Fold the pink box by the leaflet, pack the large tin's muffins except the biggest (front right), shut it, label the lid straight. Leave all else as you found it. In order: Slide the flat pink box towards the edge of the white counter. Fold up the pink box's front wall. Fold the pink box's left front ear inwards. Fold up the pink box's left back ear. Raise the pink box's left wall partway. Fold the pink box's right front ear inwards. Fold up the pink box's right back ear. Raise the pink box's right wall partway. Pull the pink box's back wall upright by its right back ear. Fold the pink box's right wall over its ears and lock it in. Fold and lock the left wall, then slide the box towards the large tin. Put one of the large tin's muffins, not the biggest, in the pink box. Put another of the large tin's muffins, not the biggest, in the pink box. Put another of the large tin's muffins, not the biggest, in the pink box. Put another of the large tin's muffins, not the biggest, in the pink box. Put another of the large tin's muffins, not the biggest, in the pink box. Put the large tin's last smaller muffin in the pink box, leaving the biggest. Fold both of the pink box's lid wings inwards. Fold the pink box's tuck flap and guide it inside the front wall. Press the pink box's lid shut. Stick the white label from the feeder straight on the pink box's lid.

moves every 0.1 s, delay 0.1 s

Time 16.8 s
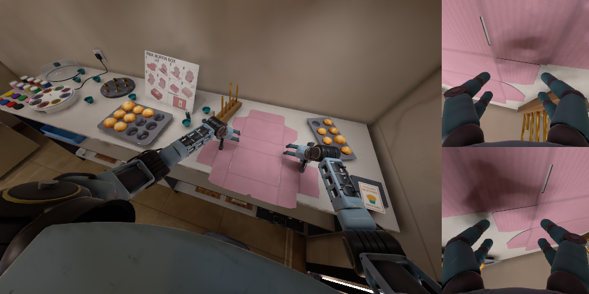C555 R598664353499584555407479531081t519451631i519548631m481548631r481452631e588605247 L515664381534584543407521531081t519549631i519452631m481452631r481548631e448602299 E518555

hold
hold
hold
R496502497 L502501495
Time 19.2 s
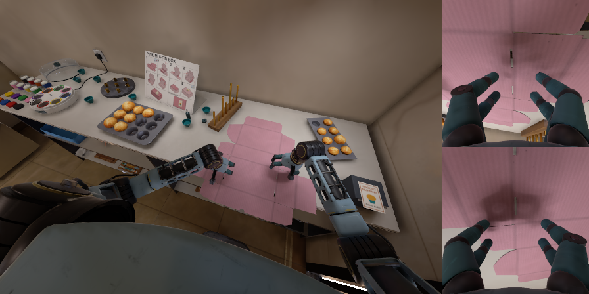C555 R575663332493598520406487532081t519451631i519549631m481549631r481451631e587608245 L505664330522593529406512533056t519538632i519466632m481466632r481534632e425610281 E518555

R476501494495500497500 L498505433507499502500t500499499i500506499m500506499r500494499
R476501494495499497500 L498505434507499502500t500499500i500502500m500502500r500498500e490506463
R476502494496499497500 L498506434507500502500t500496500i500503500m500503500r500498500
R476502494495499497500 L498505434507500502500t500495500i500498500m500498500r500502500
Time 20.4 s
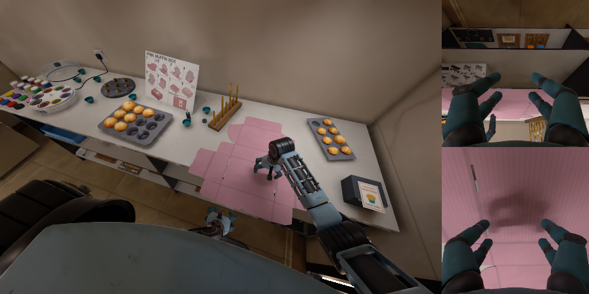C555 R557664329502600507405500532081t519451631i519549631m481549631r481451631e577609251 L503668279516587547405501532046t519531631i519469631m481469631r481531631e418613252 E518555

hold
R501507502 L500510501
R502514505 L501520504
R502518505 L502526508
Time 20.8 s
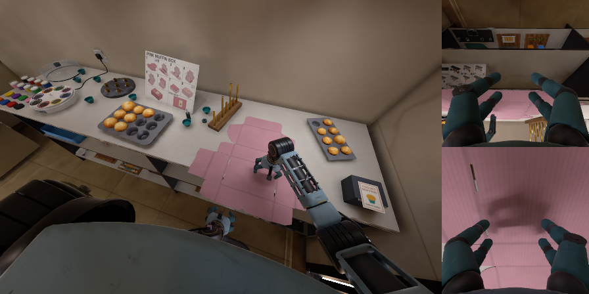C555 R557666329502600506405500532081t519451631i519549631m481549631r481451631e576608252 L504671280516587547405500532046t519531631i519469631m481469631r481531631e419614252 E518555

R502517503 L502526510
R501512501 L504518514
R500506499 L505507516t500503500i500497500m500497500r500503500
L507488518
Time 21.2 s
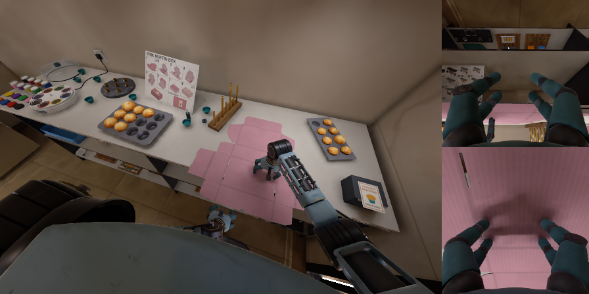C555 R558670331502600506405500532081t519451631i519548631m481549631r481451631e575608254 L505678284516587547405500532047t519532631i519469631m481469631r481531631e421615254 E518555

L507472518499501500500t500505500i500494500m500494500r500506500
L509461521496500501500t500507500i500492500m500492500r500508500
L512457525493500503500t500505500i500494500m500492500r500507500
L515459530489500504500t500512500i500487500m500482500r500516500
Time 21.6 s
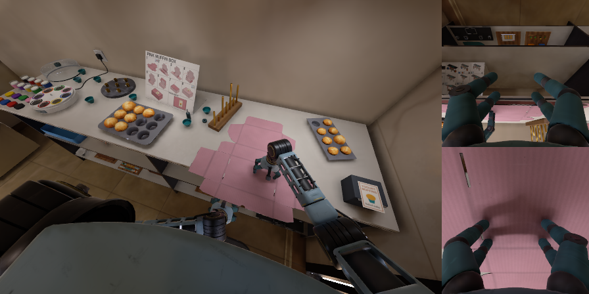C555 R558670331502600506405500533082t518451631i519549631m481549631r481451631e576608254 L507669289516588545405501533059t519538631i519463631m481465631r481537631e422615257 E518555

L516463534485500506500t500505500i500495500m500486500r500510500
Rt500501501 L518470538481500507500t500513500i500486500m500477498r500520498
L520477541479500507500t500505500i500494500m500485498r500508499
L521487543479500507500t500511500i500488500m500480497r500509500
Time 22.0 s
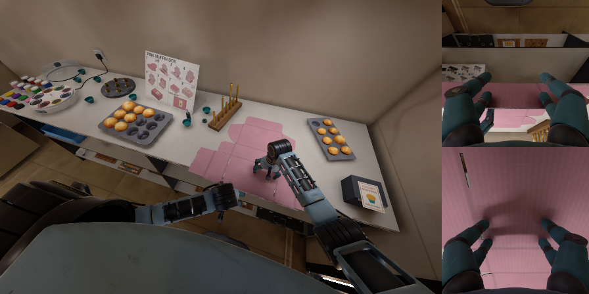C555 R558670331502600506405500532082t518451631i519549631m481549631r481451631e575608254 L511658300510595530405500532081t518549631i519452631m481447631r481553631e431617264 E518555

L521497544480500507500r500502501
L520509541483500505500
L517518536487500504500
L511516524492500502500m500499500
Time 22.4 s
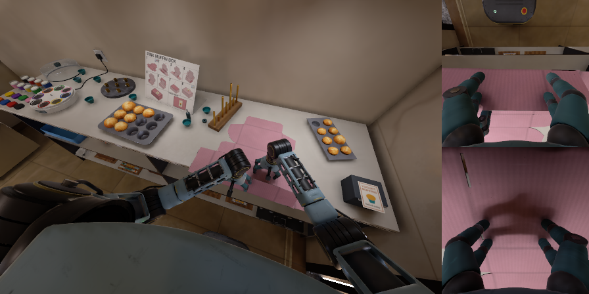C555 R558670331502600506405500533082t518451631i519549631m481549631r481451631e575608254 L518659314503600508405500533098t518557631i519443631m481432629r481559631e447617275 E518555

L505510513m500508502
Rt500501500 Lm500511503
Lm500512503r500497501
Ri500499500 Lm500513503r500496501
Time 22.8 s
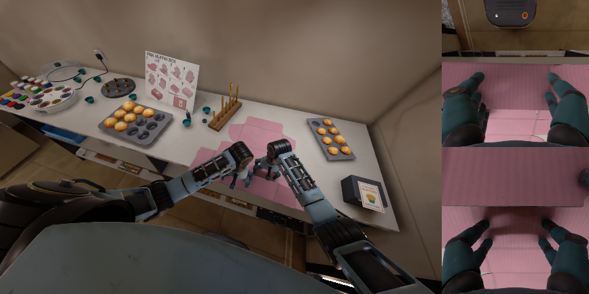C555 R558670331502600506405500533082t518451631i519549631m481549631r481451631e575608254 L520662318502600503405500533099t518557631i519443631m481433629r481560631e452615280 E518555

Lm500514503r500495501
Lm500515503r500494501
Lm500515503
Rt501501500 Lm500515503r500493501
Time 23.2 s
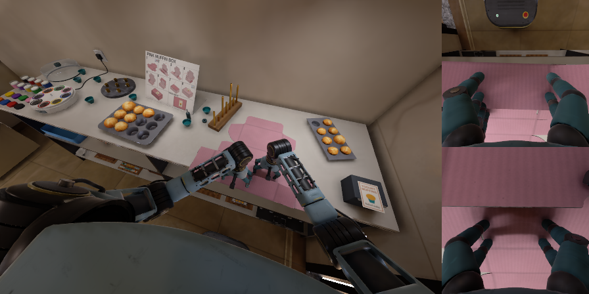C555 R558670331502600506405500533082t518451631i519549631m481549631r481451631e575608254 L520662318502600503406501533099t518557631i519443631m481438629r481560630e452615280 E518555

Ri500498501 Lm500516503
Lm500516503r500492502
Lm500516503r500491502
Lm500517503
Lr500490502
Ri500497501 Lm500517504
L499500498r500489502
L495489486504499501500m500517504
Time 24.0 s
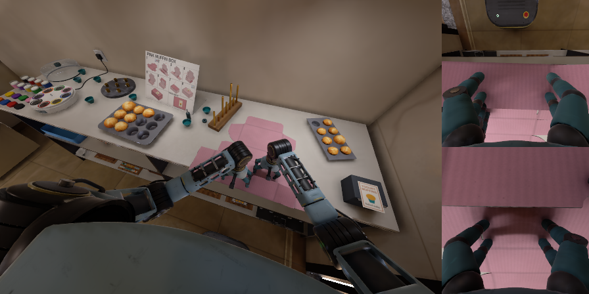C555 R558670331502600506405500532082t519451631i519549631m481549631r481451631e575608254 L520662318503600503406502533099t518557631i519443631m481441630r481560630e452615280 E518555

L490479470508499500500r500488503
L484480454510499499500
Rt500501501 L480487446510499497500t500496500i500504500m500505499r500495500
L478499447507499495500m500498498r500499499
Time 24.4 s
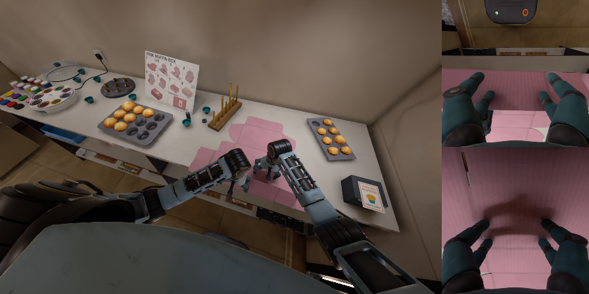C555 R557670330502600506405500532082t519451631i519549631m481549631r481451631e575608253 L516656309504599511406501533098t518557631i519443631m481456634r481549633e446617275 E518555

L477508454504500493500t500496500i500504500m500495498
Ri500496501 L476509472499500488500t500496500i500504500r500501499
L475506489495500483500t500496500i500504500
Ri500496500 L473503502493500479500t500496500i500504500m500498499
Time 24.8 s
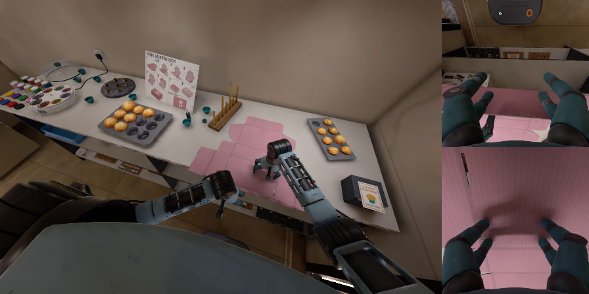C555 R558670331502600506405500532082t519451631i519549631m481549631r481451631e575608254 L508658296517598514406512532087t518551631i519448631m481453632r481549632e428616263 E518555

Ri500497500m500499500r500501500 L473501508492500478500t500498500m500503500r500497500
Rt500502500i500496500m500497500r500503500 L473500510492500477500m500499500r500500499
L475499510492500478500t500498500i500503500m500503500r500497500
Rt500503500 L482499507495500484500t500499500i500501500m500498500r500501500
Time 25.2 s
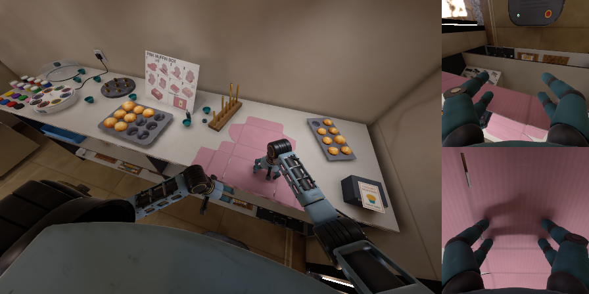C555 R558670331502600506405500532082t519451631i519549631m481547631r481453631e576608253 L500659298541591504412538530082t518549631i519451631m481453632r481547631e410609260 E518555

Rm500498500
Ri500497501m500499500 Lt500501500
Rm500501500
Rt500502501i500498501r500499500 L501500499500500500500
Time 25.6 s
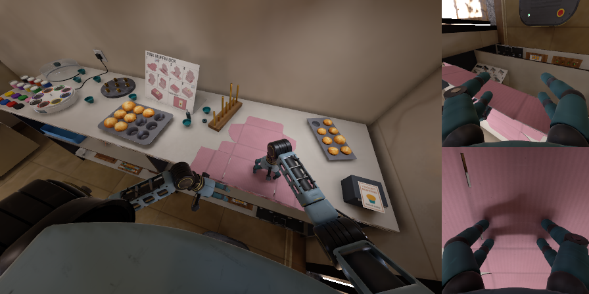C555 R558670331502600506405500532082t519451631i519549631m481546631r481454631e576608253 L498659299548588503416545529081t518548631i519452631m481452632r481548631e406605259 E518555

hold
L496500501498500496500
Rt500501500 L488501504496500489500
Ri500498500 L480501507493501482500e474478497
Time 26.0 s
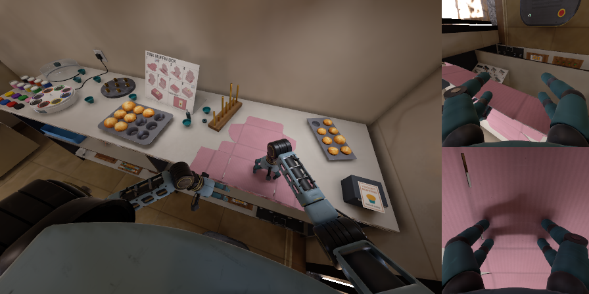C555 R558670331502600506405500532082t519451631i519549631m481547631r481453631e575608254 L497659300550587502417547528081t518549631i519452631m481452632r481548631e405605259 E518555

L476501509492500479500
L480498517494500481500
L490494530496499488500
Rm500501500r500499500 L503491539
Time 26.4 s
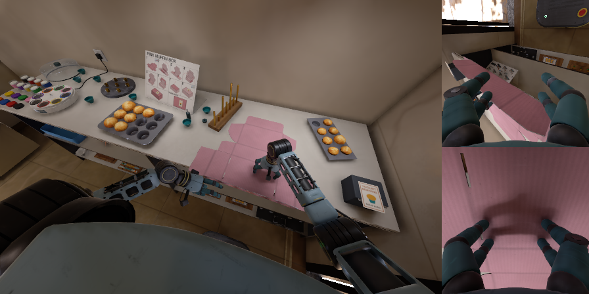C555 R558670331502600506405500532082t518451631i519549630m481547631r481453631e576608253 L491658303567574495429566525081t518549631i519452631m481452631r481548631e398598259 E518555

L514489543
L523489540
Ri500499501 L531489535
L537490528501500500500
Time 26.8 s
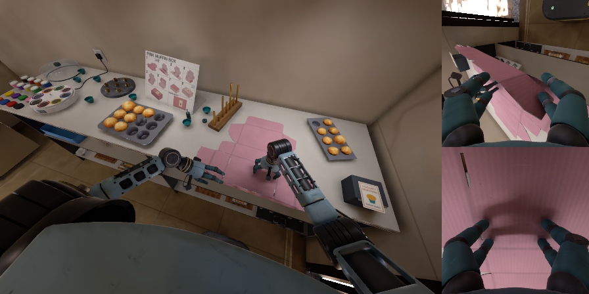C555 R558670330502600506405500532082t518451631i519549630m481547631r481453632e576608253 L495655317569572494431569523081t518549631i519452631m481452631r481548631e402601266 E518555

L543491520
L546494512
L546496508
L543499500
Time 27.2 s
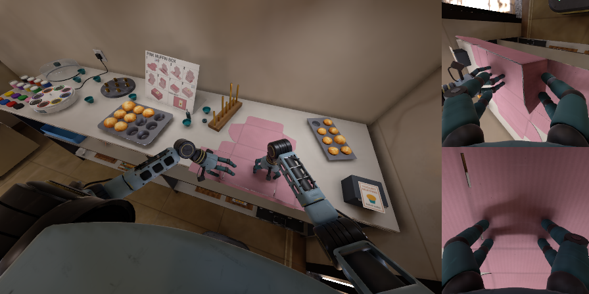C555 R558670330502600506405500532082t518451631i519549631m481547631r481453632e576608253 L508653324569572494431568523081t518549631i519452631m481452631r481549631e413607274 E518555

L540500490t500499500
L534502480
L526503472
L517504474
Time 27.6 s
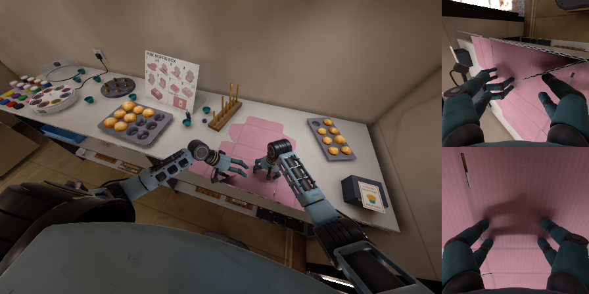C555 R558670330502600506405500532082t518451631i519549631m481547631r481453632e575608253 L521653321569572494431568524082t519549631i519452631m481452631r481549631e422611277 E518555

L509503482t500499500
Lt500499500
L502500496t500499500
L496498508t500499500
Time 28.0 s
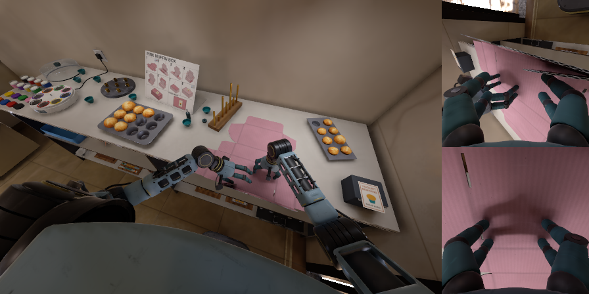C555 R558670330502600506405500532082t518451631i519549631m481547631r481453632e575608253 L524654315569572495431568524081t518549631i519452631m481452631r481549631e423612274 E518555

L486495525
L471494537
L457495539t500501500e483488510
L455497534500500501500t500488500i500511500m500511500r500489500
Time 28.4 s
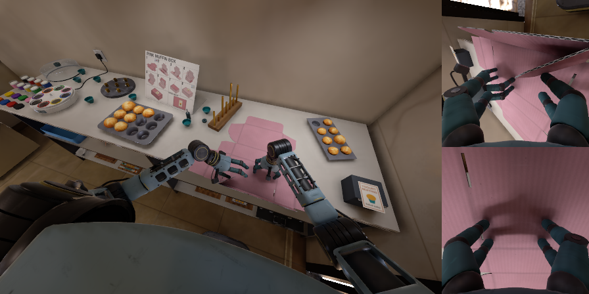C555 R558670330502600506405500532082t518451631i519549631m481547631r481453632e575608253 L518653323569572494431568524080t518548631i519452631m481452631r481549631e422611277 E518555

L463498531501500502500
L474498529501500503500t500488500i500511500m500510500r500489500
L482498529501500504500t500488500i500511500m500511500r500489500
L486499530502500505500t500489500i500512500m500511500r500488500
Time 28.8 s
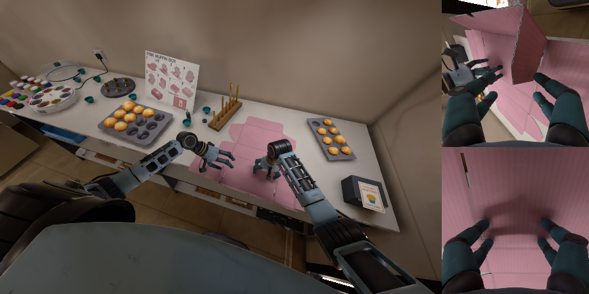C555 R558670330502600506405500532082t518451631i519549631m481547631r481453632e576608253 L506652335568574495429567524054t518534631i519464631m481463632r481537631e417607281 E518555

L488500530502500505500t500495500i500511500m500511500r500489500
L490501530502499504500t500496500i500506500m500506500r500495500
L492503529502499504500i500503499m500503499r500498499
L494504529502500504500t500496499i500503499m500503499r500497499
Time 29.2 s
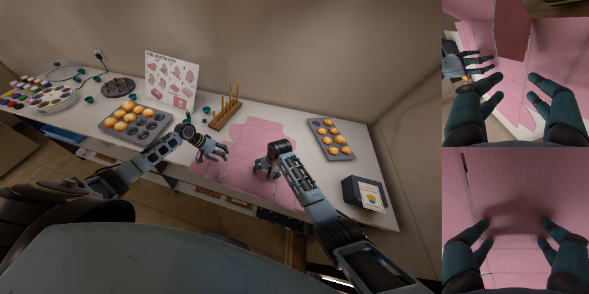C555 R558670330502600506405500532082t518451631i519549631m481547631r481453632e576608253 L502652343564576496427563525038t518527631i519473632m481472632r481528631e419605285 E518555

L497506528501500504500t500499500i500501500r500498500
L498508528501500504500
L499509528501500504500
L500510528502500504500
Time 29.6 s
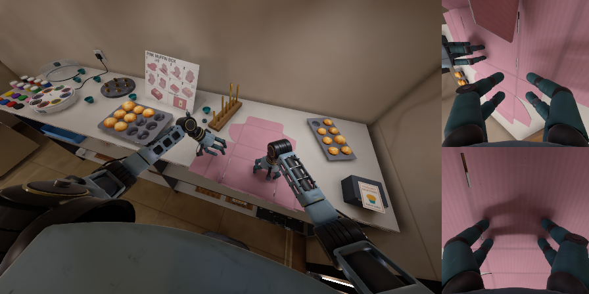C555 R558670330502600506405500532082t518451631i519549631m481547631r481453632e576608253 L501655354561579497424559526035t518525631i519474631m481475631r481526631e425604292 E518555

L500510528
L500509527502499503500
L500509528502499503500
L500510528502499504500
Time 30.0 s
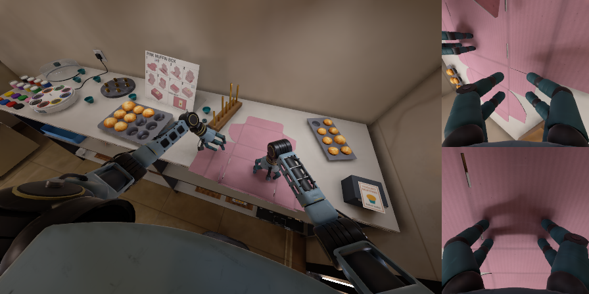C555 R558670330502600506405500532082t518451631i519549631m481547631r481453632e575608253 L500658362559581498422557527035t518525631i519474631m481475631r481526631e431602297 E518555

L500510528
L500508523501500503500
hold
hold
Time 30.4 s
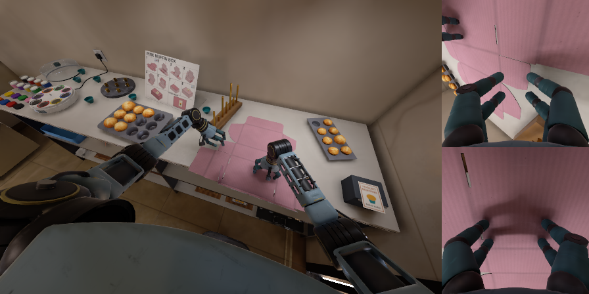C555 R558670330502600506405500532082t518451631i519549631m481547631r481453632e575608253 L500662371556583498421554527035t518525631i519474631m481475631r481526631e439599303 E518555

L500500501
hold
hold
L502504501
L503509503500501500500
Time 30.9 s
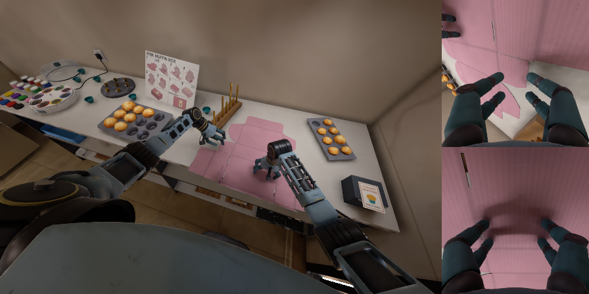C555 R558670330502600506405500532082t518451631i519549631m481547631r481453632e575608253 L500662372555583499420554528035t518525631i519474631m481475631r481526631e440597304 E518555

L504513505500502500500
L505513504
L511509500
L515504495501501501500
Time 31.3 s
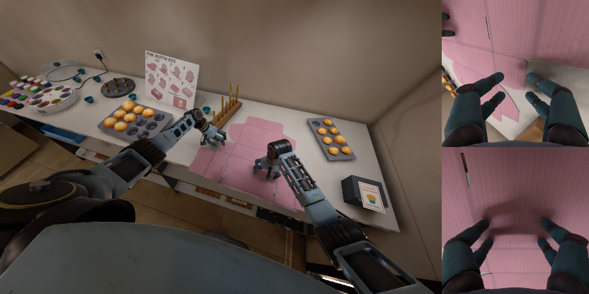C555 R558670330502600506405500532082t518451631i519549631m481547631r481453632e575608253 L501666373556583498421554529035t518525631i519474631m481475631r481526631e445596306 E518555

L514501494
L508499495
L505493497
L505486497
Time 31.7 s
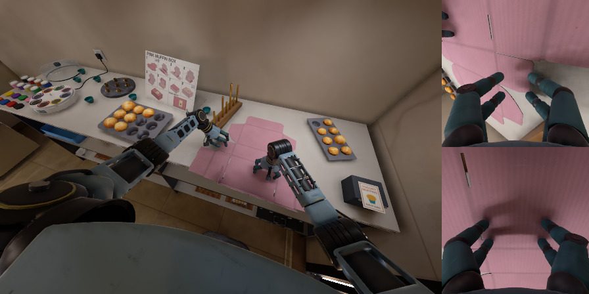C555 R558670330502600506405500532082t518451631i519549631m481547631r481453632e576608253 L505666373555584498420553530038t518528632i519474631m481475631r481526631e448596306 E518555

L506478497
L509472496t500495499
L513470494
L518470492t500493499
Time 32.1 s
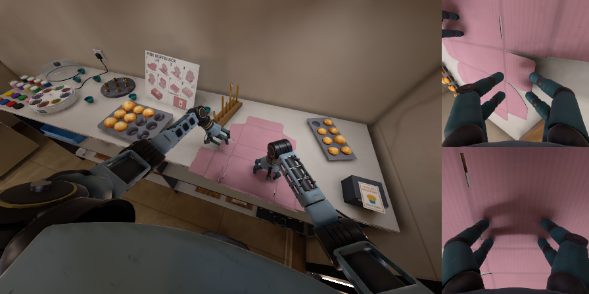C555 R558670330502600506405500532082t519450631i519549631m481547631r481453632e576608253 L507658372554584498420552530039t518529632i519474631m481475631r481526631e444596305 E518555

L524471490
L529474488t501493499
L535480486t501492499
L538487485t501497499i500498500m500498500r500502500
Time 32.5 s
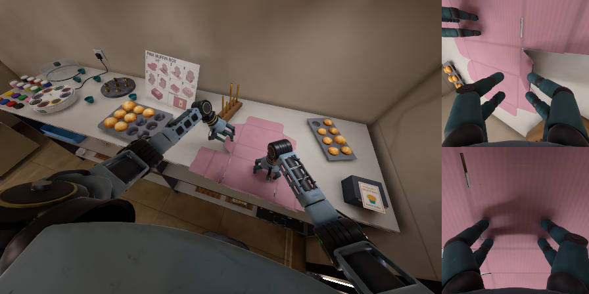C555 R558670330502600506405500532082t518451631i519549631m481547631r481453632e576608253 L514649369554584498420552530032t519522630i519474631m481475631r481526631e444596305 E518555

L537493485t500501500
L535499486t500507501i500496500m500495501r500504500
L534507486t500509501m500496500
L533514487t500509501
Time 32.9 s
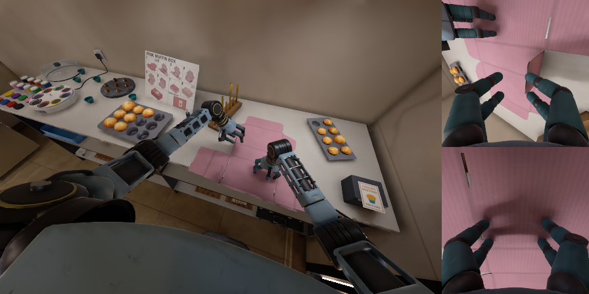C555 R558670330502600506405500532082t518451631i519549631m481547631r481453632e575608253 L524648365555584498420553530037t519525630i519472631m481472631r481528631e448597305 E518555

L530522488
L528528489t500504501
L524533490t500502500
L519535491
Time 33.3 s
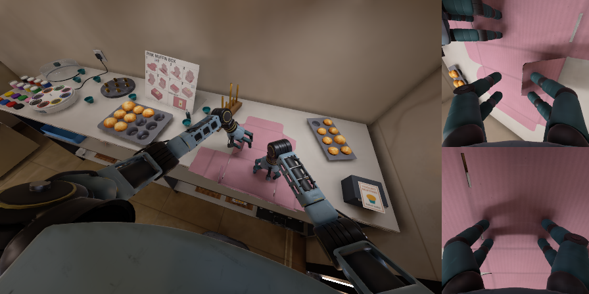C555 R558670330502600506405500532082t518451631i519549631m481547631r481453632e575608253 L534655362555583498421553530045t519532631i519470631m481470631r481530631e455597304 E518555

L512526494
L504512497t499500500
L491487502t499499500
L477468508
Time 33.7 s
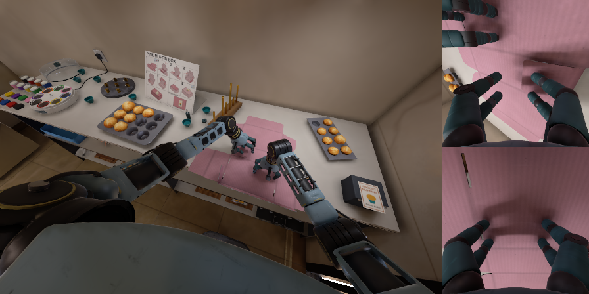C555 R557670330502600506405500532082t518451631i519549631m481547631r481453632e575608253 L537662360555583498421553530046t518532631i519470631m481470631r481530631e461597303 E518555

L461462514t500498500
L450467517t500495500i500504500m500505500r500496500
L446477517
L448482513t500498500i500501500m500501500r500499500
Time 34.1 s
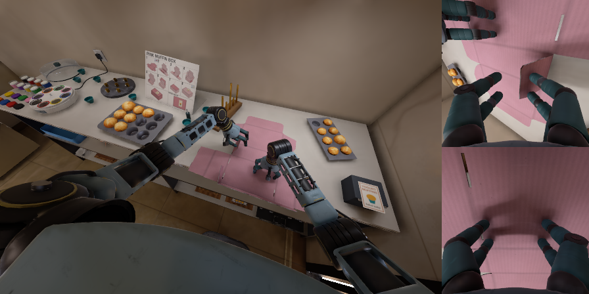C555 R558670330502600506405500532082t518451631i519549631m481547631r481453632e575608253 L523651365555584498421553530039t518528631i519473631m481472631r481527631e449598304 E518555

L454480508t501498500i500504499m500503500r500496499
L460476500t501500500i500501500m500501500r500499500e465497499
L463479486t500498499i500504499m500504499r500496499
L462486472499500500500i500504499
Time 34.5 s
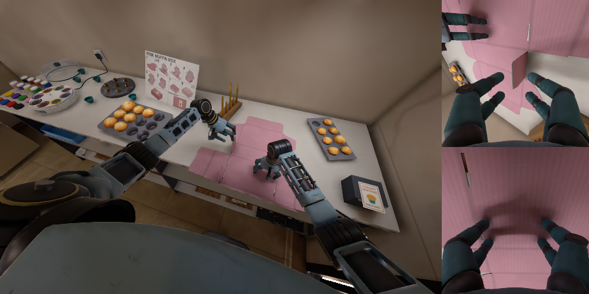C555 R558670330502600506405500532082t518451631i519549631m481547631r481453632e575608253 L509644366555583499421553530036t519527631i519475631m481474631r481525631e436598303 E518555

L460496459498501500500t500498500i500503500
L458502450t500500501i500498501m500499501r500501501
L458505446r500502501
L458506444498501501500
